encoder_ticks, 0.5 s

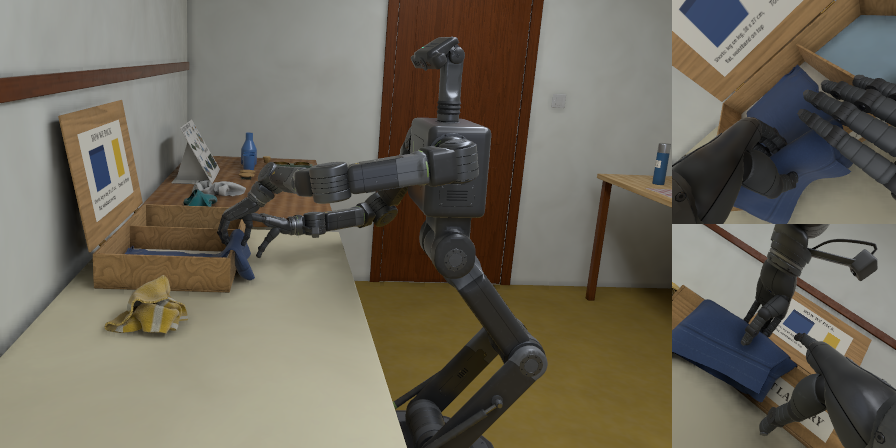R joints 19 33 -43 100 -45 -24 81, 554 -118 882, 73 23 -64, 61 19 76, 96, tips 17 -6 124, 26 140 100, 4 150 106, -17 142 101, -37 122 87. L joints 81 9 -93 74 45 -69 75, 588 -24 909, 1 0 -100, -100 0 -1, 26, tips 15 -25 125, 21 -66 126, 4 -66 126, -13 -66 122, -28 -69 109. Torso joints 325. Base. Camera 448 1896 1447, -8 -97 -24, -100 7 5
2265,2420,1556,3187,1538,1773,2971,96,17,-6,124,26,140,100,4,150,106,-17,142,101,-37,122,87,2968,2152,989,2886,2564,1258,2897,26,15,-25,125,21,-66,126,4,-66,126,-13,-66,122,-28,-69,109,325,0,0,2048

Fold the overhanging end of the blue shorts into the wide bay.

2264,2421,1557,3190,1538,1773,2970,96,17,-6,124,26,140,100,4,150,106,-17,141,101,-37,121,87,2969,2153,989,2889,2564,1256,2899,1,15,-36,124,21,-55,125,4,-55,125,-13,-56,121,-28,-58,109,325,0,0,2048
